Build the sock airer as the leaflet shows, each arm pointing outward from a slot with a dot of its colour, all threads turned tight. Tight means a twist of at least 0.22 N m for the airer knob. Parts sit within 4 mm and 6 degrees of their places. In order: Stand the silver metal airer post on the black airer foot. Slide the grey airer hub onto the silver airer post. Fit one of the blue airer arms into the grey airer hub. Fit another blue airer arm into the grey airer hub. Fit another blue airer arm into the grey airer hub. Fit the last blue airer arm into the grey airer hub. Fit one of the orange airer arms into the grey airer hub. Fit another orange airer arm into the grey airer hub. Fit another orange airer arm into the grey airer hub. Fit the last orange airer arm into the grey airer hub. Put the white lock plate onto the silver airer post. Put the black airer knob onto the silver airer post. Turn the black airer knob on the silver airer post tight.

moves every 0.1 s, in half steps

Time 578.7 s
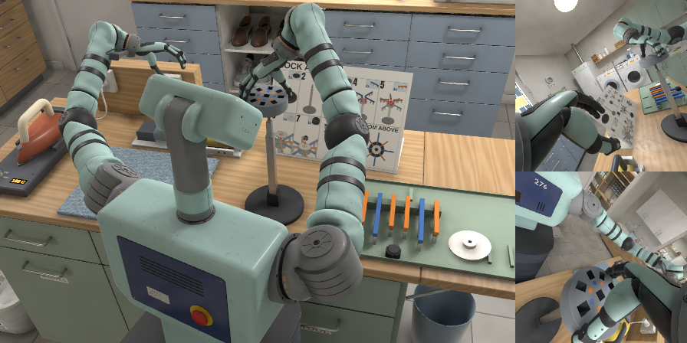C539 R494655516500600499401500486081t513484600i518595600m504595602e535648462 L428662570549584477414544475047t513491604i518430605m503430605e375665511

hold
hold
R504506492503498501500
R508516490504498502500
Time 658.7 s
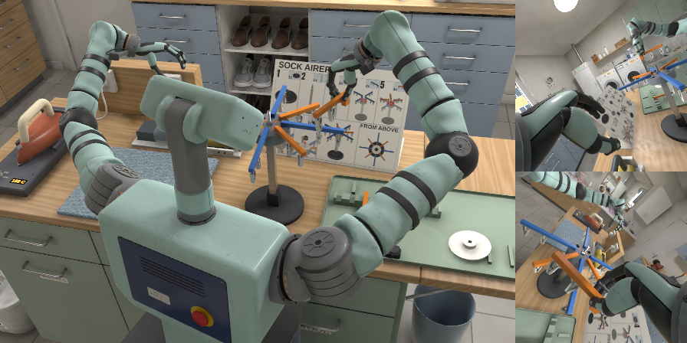C539 R533649506499600498426500567007t513530604i519550605m506549605e576640432 L428662570549584477414544475047t513491604i518430605m503430605e375665511

R382478507501522502500t501517493i499492497m499490495
R379492506501522502500
R377500507501522502500t501516494
R377502507501520502500m498491496
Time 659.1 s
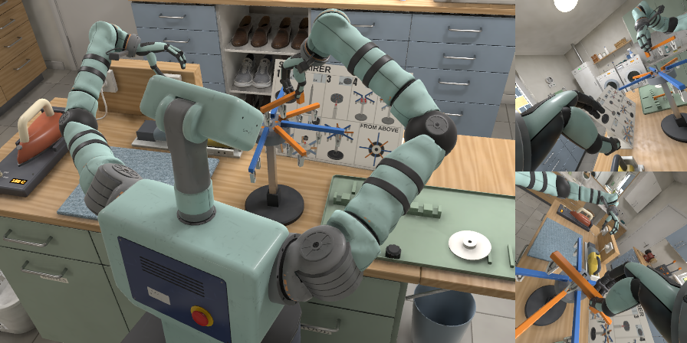C539 R506648508498600498438500579007t512530604i519550605m506549605e568633439 L428662570549584477414543475047t513491604i518430605m503430605e375665511

R379508506501518502500i499493498e442466536
R384518506501518502500
R411534504501516502500
R452554501
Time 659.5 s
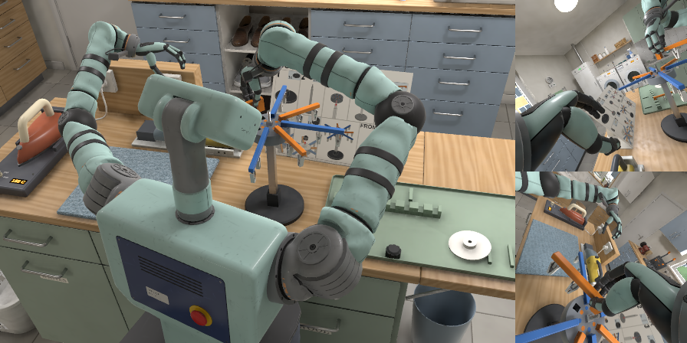C539 R484654509498600498448500586007t512530604i520550605m505549605e555627446 L427662570549584477414544475047t513491604i518430605m503430605e375665511

R484558498501502502500
R501544497t501515494m500492496
R502524496
Ri499493497
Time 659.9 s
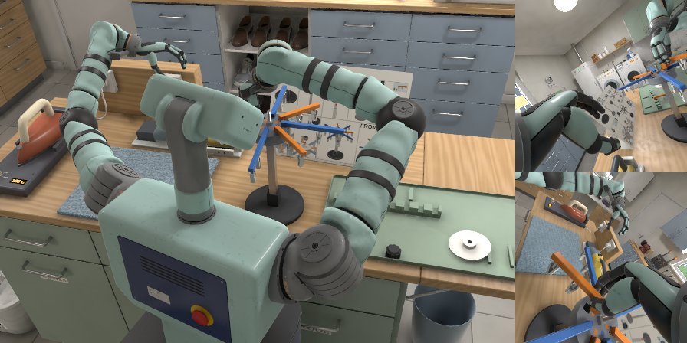C539 R483663509497600499449500586007t512530604i520550605m505549605e556631448 L428662570549584477414543475047t513491604i518430605m503430605e375665511

hold
hold
Rt501517493i499492497m500491495
Rt501518493m499490495
